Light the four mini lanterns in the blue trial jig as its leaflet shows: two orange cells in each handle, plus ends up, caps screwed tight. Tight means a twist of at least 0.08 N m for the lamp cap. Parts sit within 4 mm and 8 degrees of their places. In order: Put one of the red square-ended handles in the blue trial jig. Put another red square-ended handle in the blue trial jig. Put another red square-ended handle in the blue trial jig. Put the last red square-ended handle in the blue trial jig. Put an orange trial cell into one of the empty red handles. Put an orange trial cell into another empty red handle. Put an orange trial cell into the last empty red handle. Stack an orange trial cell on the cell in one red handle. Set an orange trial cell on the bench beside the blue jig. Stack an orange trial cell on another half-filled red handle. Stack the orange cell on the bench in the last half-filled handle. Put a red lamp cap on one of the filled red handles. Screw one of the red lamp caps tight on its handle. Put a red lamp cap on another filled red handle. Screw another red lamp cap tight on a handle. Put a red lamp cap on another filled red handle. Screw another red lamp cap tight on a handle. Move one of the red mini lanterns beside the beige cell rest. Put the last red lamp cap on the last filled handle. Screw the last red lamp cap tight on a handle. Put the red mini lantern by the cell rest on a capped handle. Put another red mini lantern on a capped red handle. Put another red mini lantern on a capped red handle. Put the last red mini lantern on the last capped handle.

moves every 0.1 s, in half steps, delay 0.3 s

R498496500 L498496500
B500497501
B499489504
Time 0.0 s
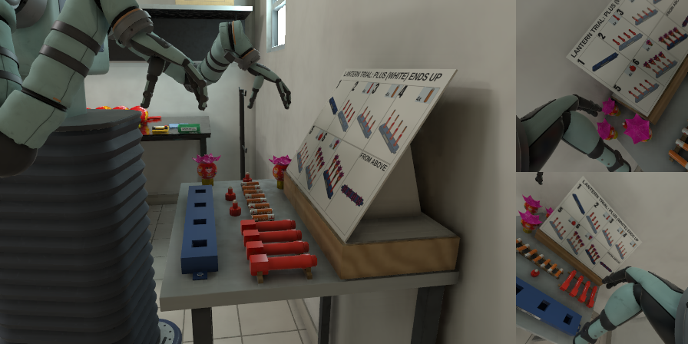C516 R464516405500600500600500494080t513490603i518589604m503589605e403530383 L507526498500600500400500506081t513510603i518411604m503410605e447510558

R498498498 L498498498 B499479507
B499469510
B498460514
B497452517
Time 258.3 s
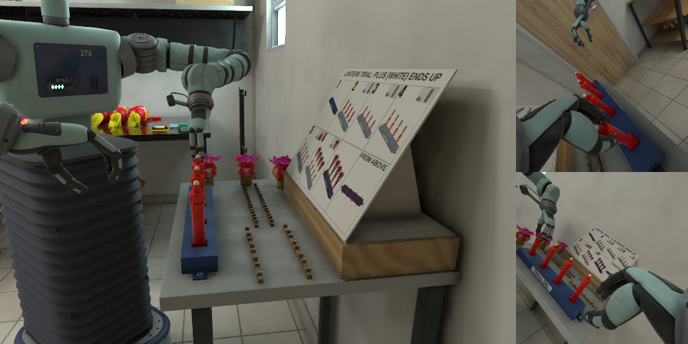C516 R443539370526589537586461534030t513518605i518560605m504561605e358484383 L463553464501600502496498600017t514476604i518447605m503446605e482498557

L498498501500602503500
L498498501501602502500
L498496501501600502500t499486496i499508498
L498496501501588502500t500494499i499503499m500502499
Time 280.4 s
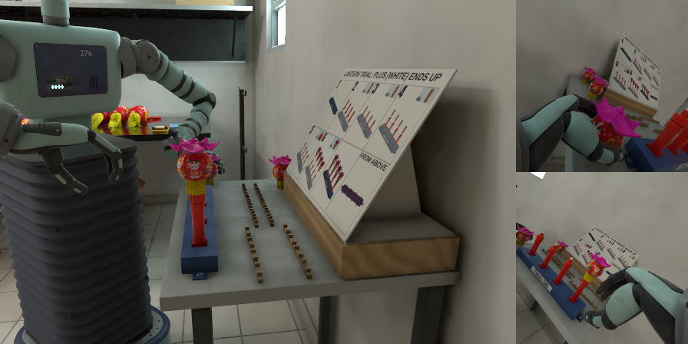C516 R443539370526589537586461534030t513518605i518560605m504561605e358484383 L463571499516524404401500484056t513495605i518426605m503426605e448532601

Lt500494500i500502500m500501500
Lt500489500i500504500m500502500
Li500505500
Lt501489499i499507499m500505499
L497498500m500506499
L496498498
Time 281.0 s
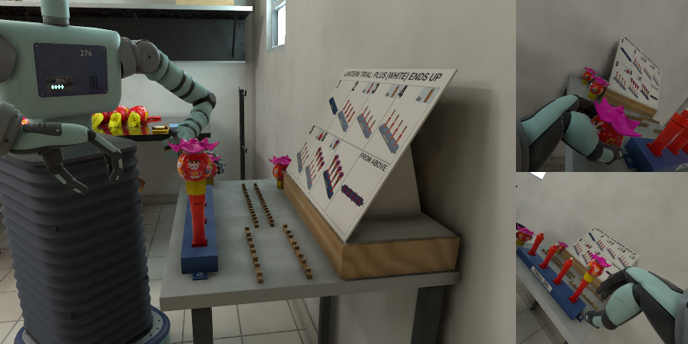C516 R443539370526589537586461534030t513518605i518560605m504561605e358484383 L463571499516524404401500484051t513492605i518429605m503428606e448532601

hold
hold
hold
L498486501
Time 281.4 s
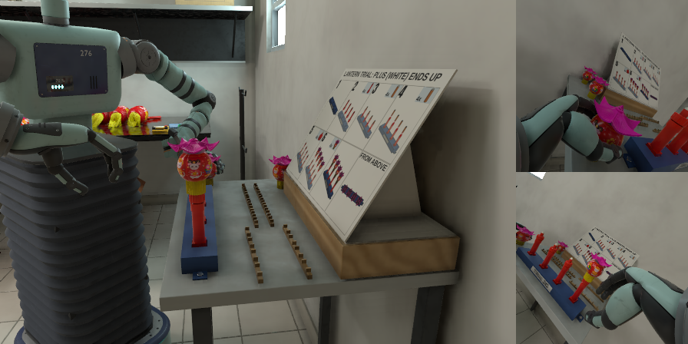C516 R443539370526589537586461534030t513518605i518560605m504561605e358484383 L463571499516524404401500484050t513492605i518430605m503429605e447533601

L500472497
L515460481499498498500
L531452462
L545444439497500497500t499488499i500506500
L554434419496500495500
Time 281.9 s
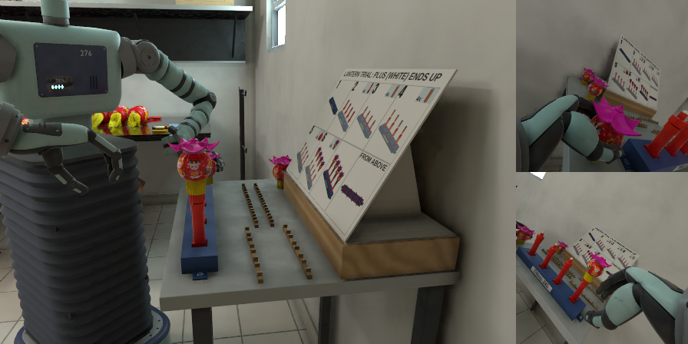C516 R443539370526589537586461534030t513518605i518560605m504561605e358484383 L463569498516525404401500484050t513492605i517430605m503429605e448531601

L548432403497502497500
L533432392499504498500
L521434387499504498500
L512438383500506500500
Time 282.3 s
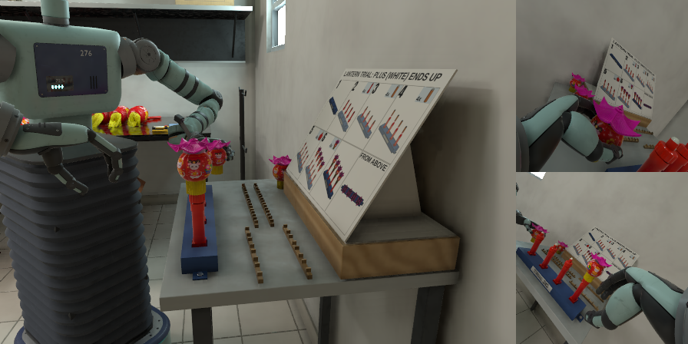C516 R443539370526589537586461534030t513518605i518560605m504561605e358484383 L473557485517522404401502483050t512492604i518430605m503429605e456532592

L503442381500510500500
L494442381500512500500
L484446381500512503500e524478381
L474452382501514504500e515474383
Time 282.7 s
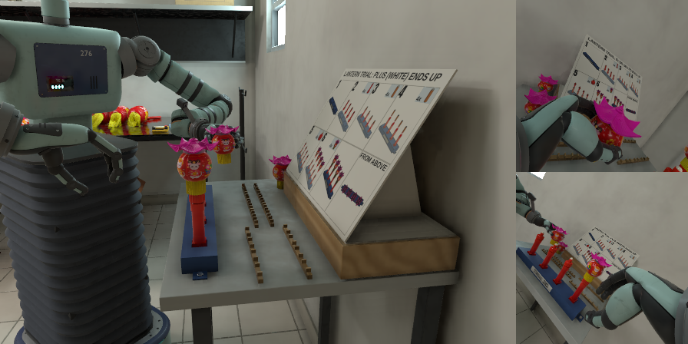C516 R443540370526589537586461534030t513518605i518560605m504561605e358484383 L479542456513521403401502487050t512492604i518430605m503429605e468534563

L465464390503516503500
L463478405503516503500
L473498439503512503500t501489499
L485514473
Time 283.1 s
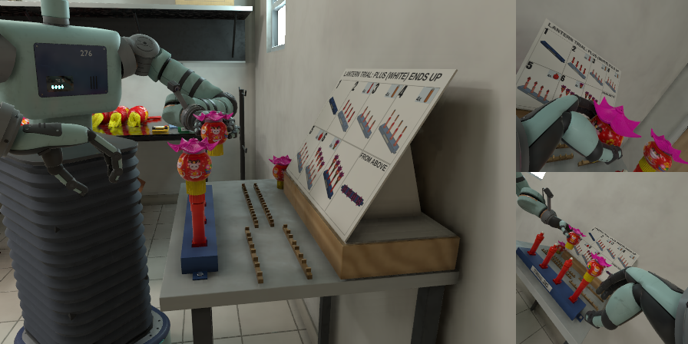C516 R443540370526589537586461534030t513518605i518560605m504561605e358484383 L476532432504521402400500496050t512492604i518430605m503429605e471531544

L493512492
L498504501
hold
hold
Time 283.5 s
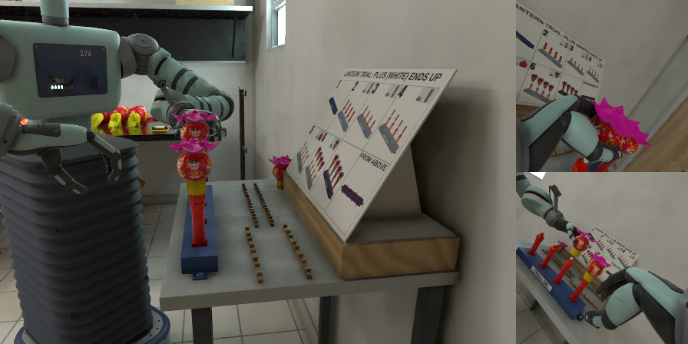C516 R443540370526589537586461534030t513518605i518560605m504561605e358484383 L470532417496523403400499504050t512492604i518430605m503429605e469530530

L500498503503500497500
L498500504
L498504504500498497500
L498508504
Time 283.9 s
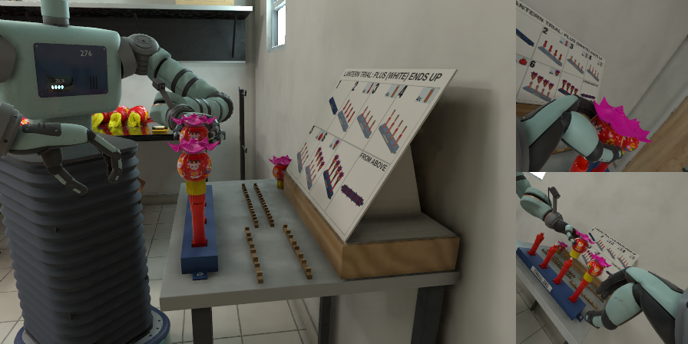C516 R443540370526589537586461534030t513518605i518560605m504561605e358484383 L470533417496523403400499504050t512492604i518430605m503429605e469531530

L500510503
L500510503
L498508504
L498504504
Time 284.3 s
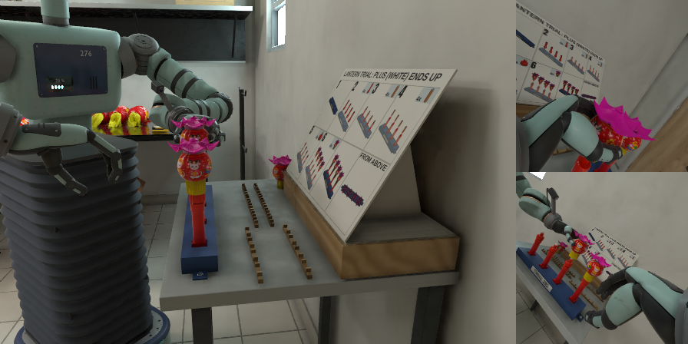C516 R443540370526589537586461534030t513518605i518560605m504561605e358484383 L470534417497524403400501503050t512492604i518430605m503429605e469531530

L500502503
hold
hold
hold
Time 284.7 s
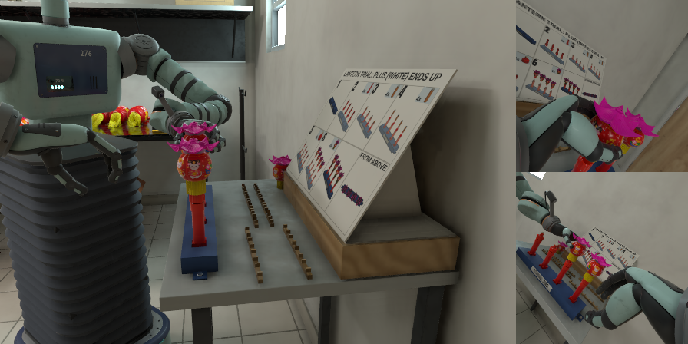C516 R443540370526589537586461534030t513518605i518560605m504561605e358484383 L470537417497524403400501503050t512492604i518430605m503429605e468532531

hold
hold
L500494503
hold
L498496504
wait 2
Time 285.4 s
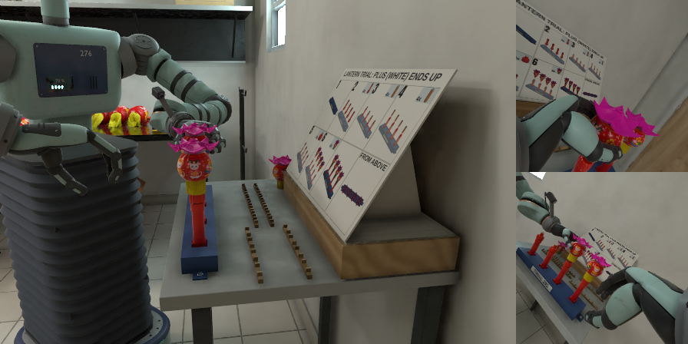C516 R443540370526589537586461534030t513518605i518560605m504561605e358484383 L470537417497524403400501503050t512492604i518430605m503429605e468532531

L500502503502500499500t502489499m501505499
L500506503
L498506501500498500500
L498506501
L500504503
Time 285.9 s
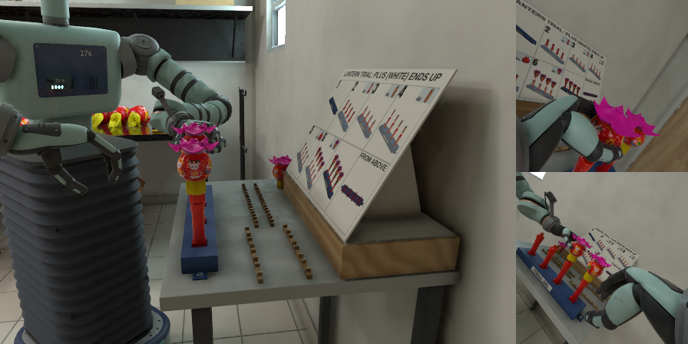C516 R443540370526589537586461534030t513518605i518560605m504561605e358484383 L470538417497525403400501503050t513492604i518430605m503429605e468533531

L500502503t500491500i499505500m500503500
Lt500497500i500502500m500501500
L498498504t500501500i500499500m500499500
Lt500501500i500499500m500499500
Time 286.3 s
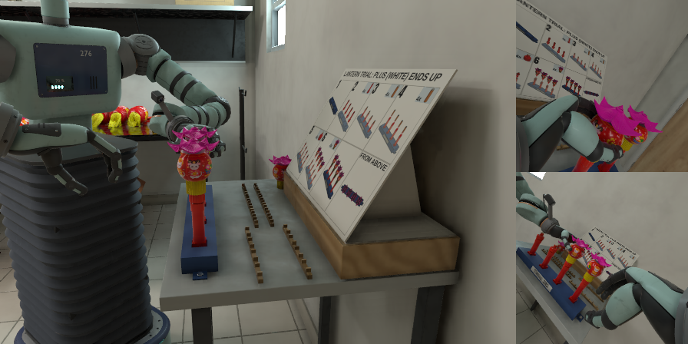C516 R443540370526589537586461534030t513518605i518560605m504561605e358484383 L470539417498525403400501503050t514492604i518430605m503430605e467534531

Lt500502500i500498500m500498500
Lt500502500i500497500m500497500
Lt500506500i500494500m500494500
Lt500510500i500489500m500490500
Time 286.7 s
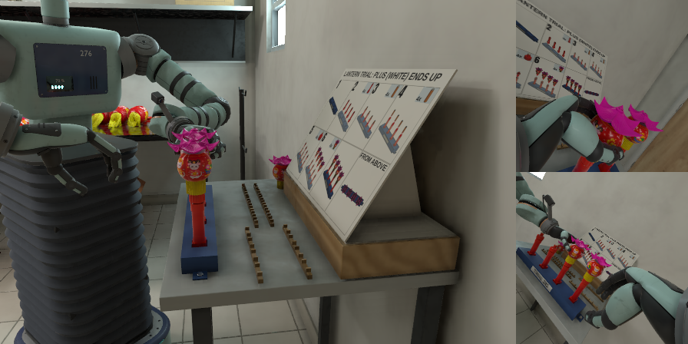C516 R443540370526589537586461534030t513518605i518560605m504561605e358484383 L470540417498525403400501503053t513494604i518429605m503428605e467534531

hold
hold
hold
hold
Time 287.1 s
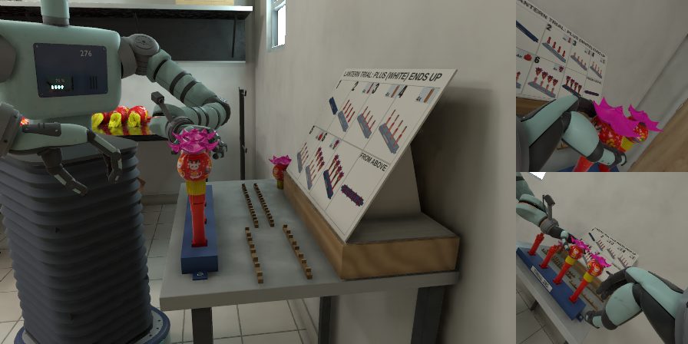C516 R443540370526589537586461534030t513518605i518560605m504561605e358484383 L470540417498525403400501502069t513501605i518420606m503420605e467534531

L500496506
L500492516
L502488530
L505482557
L513478585499498498500t499497500i500503500m501503500
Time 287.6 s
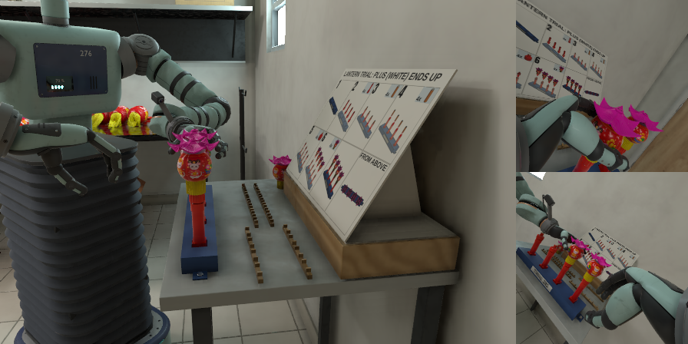C516 R443540370526589537586461534030t513518605i518560605m504561605e358484383 L470539418498525403400501503075t513505604i518417605m503417605e467534531

L527482607496490495500t500496501i500502501m501501500
L540490619492484491500t500492501i500505501m500503500
L545500622492484488500t500499500i500501500m500501500
L550508621494484490500t500497500i500503500m500502500
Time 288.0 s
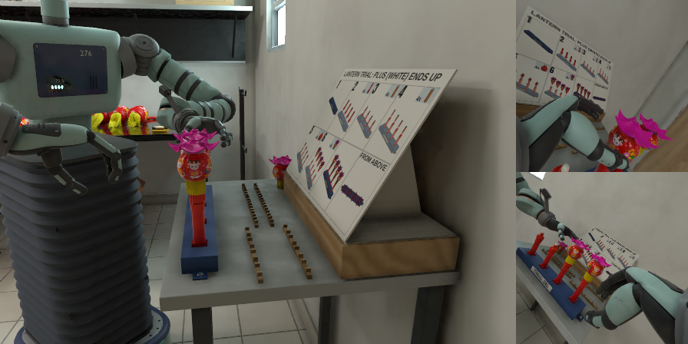C516 R443540370526589537586461534030t513518605i518560605m504561605e358484383 L473536432500525403400502501072t513503605i518419605m503418605e470533542

L550518621493486492500t500494500i500504500m500503500e485476611
L548526620496488495500t500501500i500498500m500501500
L549534617497490497500t500503499i500498499
L549538614499492498500m500499500
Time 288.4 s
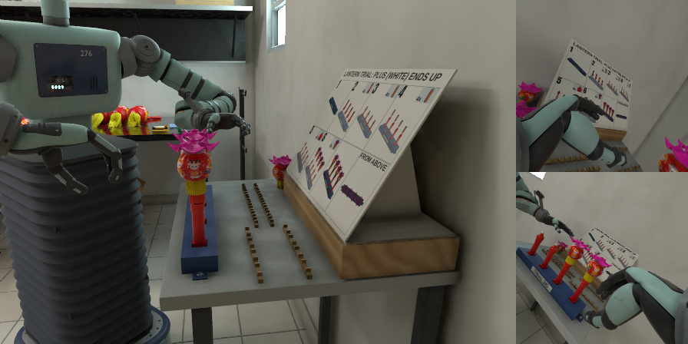C516 R443539370526589537586461534030t513518605i518560605m504561605e358484383 L483537459513520403401509489066t513499605i518422606m504420605e469531567

L550542613500492500500
L553546607501494502500
L559552595502498506500
L562560584505500509500
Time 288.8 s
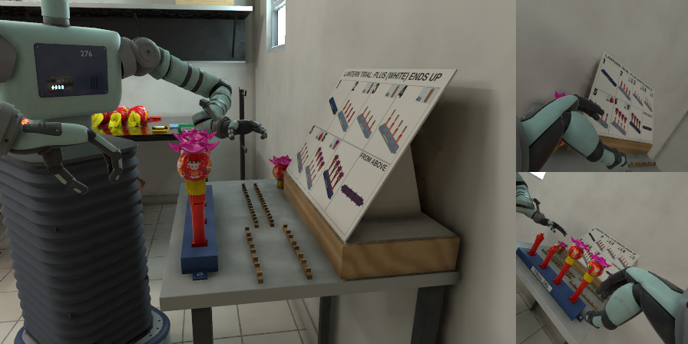C516 R443539370526589537586461534030t513518605i518560605m504561605e358484383 L494545485520518404402510482067t513500604i518421605m503421605e464522591

L564566558508502512500
L562566531506504513500
L542546503504502510500
L521522484
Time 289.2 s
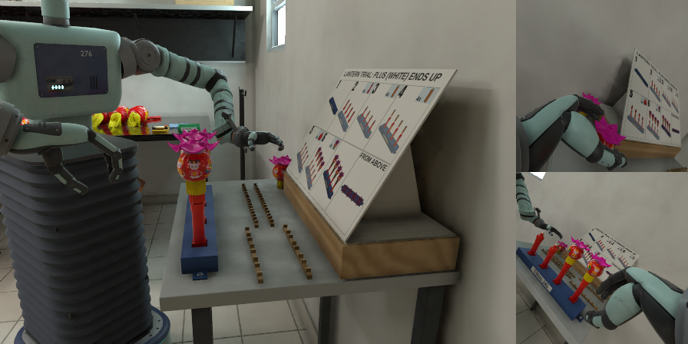C516 R443539370526589537586461534030t513518605i518560605m504561605e358484383 L508558505519522404402505482068t513501604i518420605m503421605e459513602

L505506485
L499498496
hold
hold
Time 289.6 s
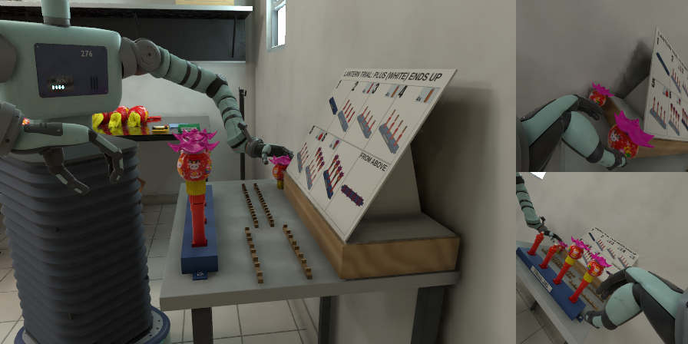C516 R444540370526589537586461534030t513518605i518560605m504561605e358484383 L516568505516525404401500484068t513501604i518420605m503421605e459518599

hold
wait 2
L496498498
hold
hold
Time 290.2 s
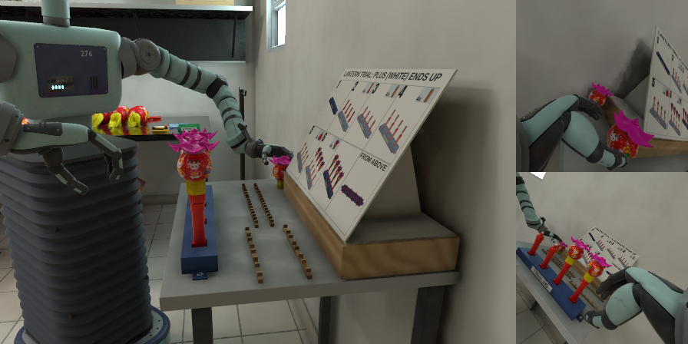C516 R443539370526589537586461534030t513518605i518560605m504561605e358484383 L516568505516525405401500483068t513501604i518420605m503421605e460518598

hold
L501500489
L502506475
L504508468
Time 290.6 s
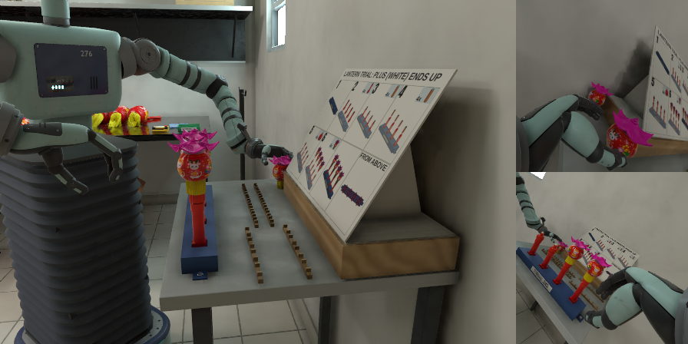C516 R443539370526589537586461534030t513518605i518560605m504561605e358484383 L516568505516525405401500483068t513501604i518420605m503421605e460519598

L504506468
L503504470
L502502475t500495500i500504500m500503500
L500502482t500493500i500506500m500508500
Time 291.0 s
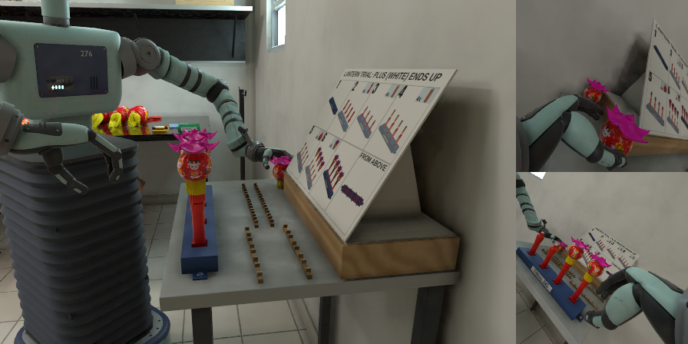C516 R443539370526589537586461534030t513518605i518560605m504561605e358484383 L517570499516525405401500483068t513501604i518420605m503421605e461522594

L499500490i500506500m500510500
Lt500494500i500506500m500505500
Lt500494500i500506500m500504500
Li500502501m500501500
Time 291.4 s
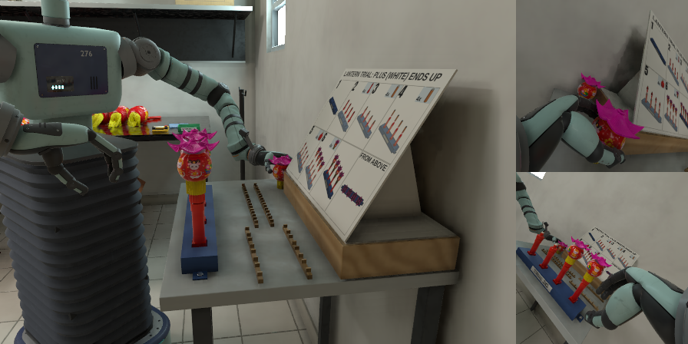C516 R443539370526589537586461534030t513518605i518560605m504561605e358484383 L517571494516525405401500483059t513496604i518425605m504426605e462525590

Lt500491500i500504500m500502499
Lt500488500i500506500m500503499
Lt500489500
Lt500488500i499508500m500506500
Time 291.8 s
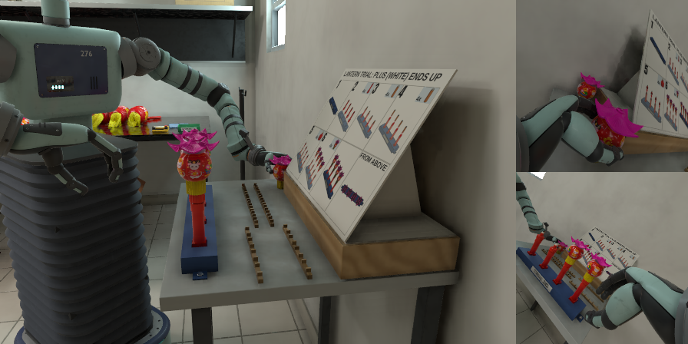C516 R443539370526589537586461534030t513518605i518560605m504561605e358484383 L517571494516525405401500483053t513494604i518428606m503428605e462526590

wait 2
L498486501
L495476504
L483474514494498500500
L467476529490494501500
L449478536486488502500e479492531
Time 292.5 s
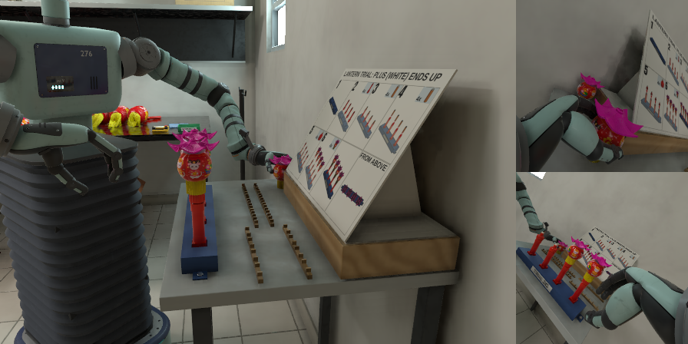C516 R443540370526589537586461534030t513518605i518560605m504561605e358484383 L517570494516525405401500483051t513493605i518429606m503429606e462525590

L438476530482486500500e475502527
L434464491483488499500
L434450449489490499500
L440444419493494501500
